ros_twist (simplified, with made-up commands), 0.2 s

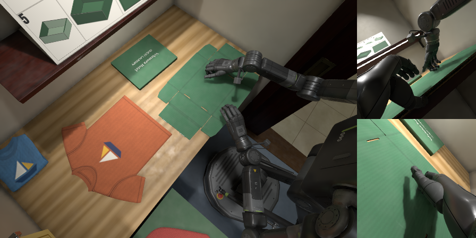R 538 -173 1, 3 0 -100, 98 22 3, 0, tips 64 96 79, 23 81 105, 5 83 111, -14 78 106, -31 69 91. L 376 -36 34, 71 -41 -57, -50 28 -82, 54, tips 15 -11 125, 21 -80 125, 4 -80 125, -12 -81 122, -28 -83 109. Base. Camera 368 413 857, 19 -31 -93, -76 -64 6

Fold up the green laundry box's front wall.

right_twist: {linear: {x: 0.001, y: 0.000, z: 0.005}, angular: {x: 0.00, y: 0.00, z: 0.00}}
right_gripper: {position: 0.000}
right_thumb: {thumb_x: 0.000, thumb_y: 0.000, thumb_z: 0.000}
right_index: {index_x: 0.000, index_y: 0.000, index_z: 0.000}
right_middle: {middle_x: 0.000, middle_y: 0.006, middle_z: -0.004}
right_ring: {ring_x: 0.000, ring_y: 0.000, ring_z: 0.000}
right_little: {little_x: 0.000, little_y: 0.000, little_z: 0.000}
left_twist: {linear: {x: 0.010, y: -0.002, z: 0.029}, angular: {x: 0.00, y: 0.00, z: 0.00}}
left_gripper: {position: 0.051}
left_thumb: {thumb_x: 0.000, thumb_y: 0.000, thumb_z: 0.000}
left_index: {index_x: 0.000, index_y: 0.000, index_z: 0.000}
left_middle: {middle_x: 0.000, middle_y: 0.000, middle_z: 0.000}
left_ring: {ring_x: 0.000, ring_y: 0.000, ring_z: 0.000}
left_little: {little_x: 0.000, little_y: 0.000, little_z: 0.000}
cmd_vel: {linear: {x: 0.000, y: 0.000}, angular: {z: 0.00}}
